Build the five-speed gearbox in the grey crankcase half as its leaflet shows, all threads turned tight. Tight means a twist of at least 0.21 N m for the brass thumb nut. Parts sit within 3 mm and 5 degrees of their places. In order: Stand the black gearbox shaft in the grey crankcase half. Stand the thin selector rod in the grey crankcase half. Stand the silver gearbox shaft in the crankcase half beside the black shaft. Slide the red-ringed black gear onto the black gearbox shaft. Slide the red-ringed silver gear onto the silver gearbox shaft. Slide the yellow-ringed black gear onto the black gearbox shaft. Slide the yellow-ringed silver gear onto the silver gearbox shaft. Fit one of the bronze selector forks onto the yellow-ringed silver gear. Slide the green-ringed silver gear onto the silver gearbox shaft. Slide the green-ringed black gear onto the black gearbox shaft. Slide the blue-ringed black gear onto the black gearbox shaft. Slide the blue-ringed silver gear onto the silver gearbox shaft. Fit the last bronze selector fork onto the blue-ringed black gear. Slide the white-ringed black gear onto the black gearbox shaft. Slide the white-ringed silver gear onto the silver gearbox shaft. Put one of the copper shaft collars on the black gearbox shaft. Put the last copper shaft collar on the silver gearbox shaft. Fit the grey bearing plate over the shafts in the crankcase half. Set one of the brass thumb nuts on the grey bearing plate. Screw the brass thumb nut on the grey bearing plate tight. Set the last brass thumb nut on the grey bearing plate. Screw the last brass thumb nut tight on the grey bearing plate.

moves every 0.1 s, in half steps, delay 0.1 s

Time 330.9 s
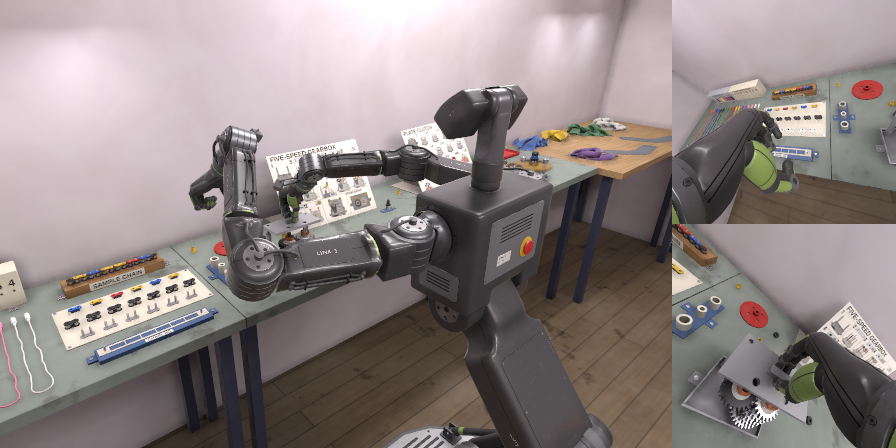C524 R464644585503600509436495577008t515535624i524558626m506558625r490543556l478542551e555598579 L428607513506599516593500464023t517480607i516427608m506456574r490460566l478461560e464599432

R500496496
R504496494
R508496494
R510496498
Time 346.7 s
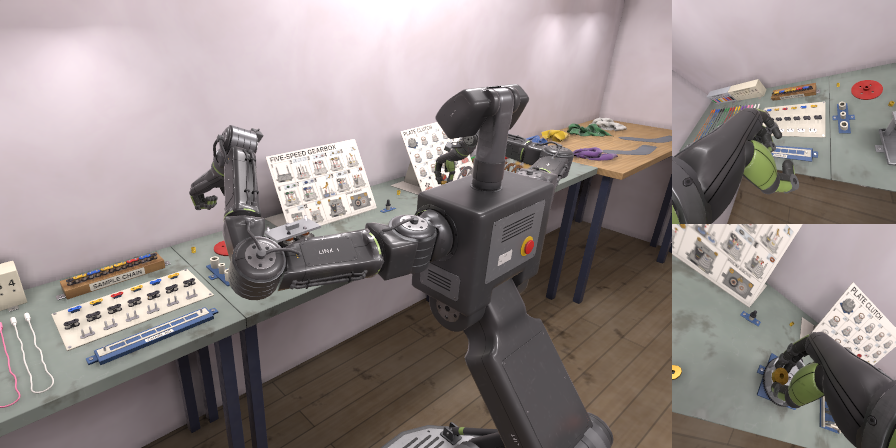C524 R598648674500600500442500581020t515527624i524561626m507562625r490543556l478542551e666604600 L429607514506599516593500464023t517480607i516427608m506456574r490460566l478461560e464599432

R442538451500462502500
R454534462500462502500
R469530473500466500500
R483520485500472500500
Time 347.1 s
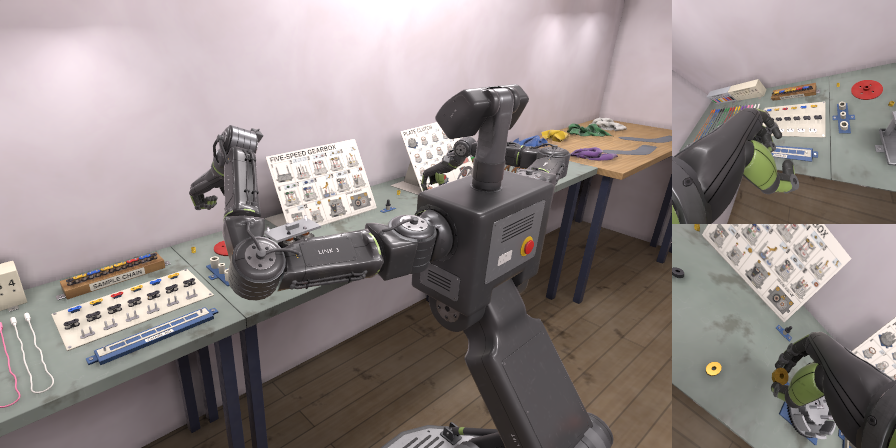C524 R586657665500600501421500562020t515527624i524561626m507562625r490543556l478542551e665605601 L429607514506599516593500464023t517480607i516427608m506456574r490460566l478461560e464599432

R494510492500482500500
R500502496500492500500
hold
hold
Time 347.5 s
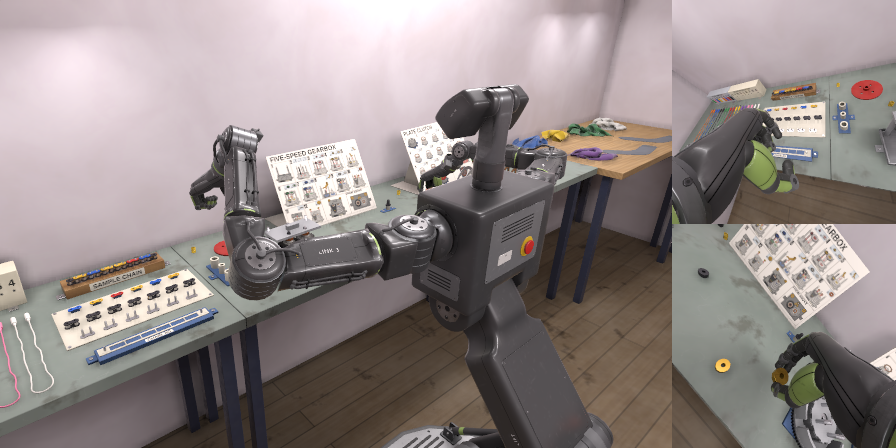C524 R585659663500600501415500552020t515527624i524561626m507562625r490543556l478542551e663606602 L429607514506599516593500464023t517480607i516427608m506456574r490460566l478461560e464599432

hold
B502503504
B506512514
R498498498 B513525529
B519537543
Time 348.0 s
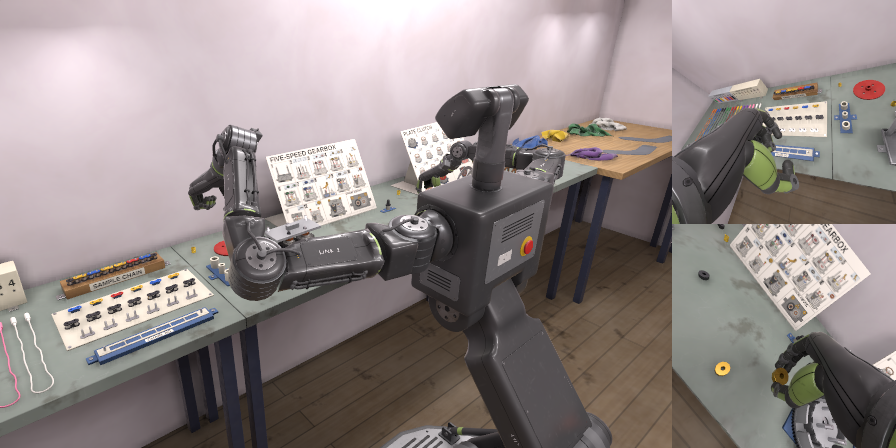C524 R581659663500600500414500551020t515527624i524561626m507562625r490543556l478542551e659606603 L428606511505599516594500466023t517480607i516427608m506456574r490460566l478461560e463599430

B523547554
B525553561
B526554562
B525552560
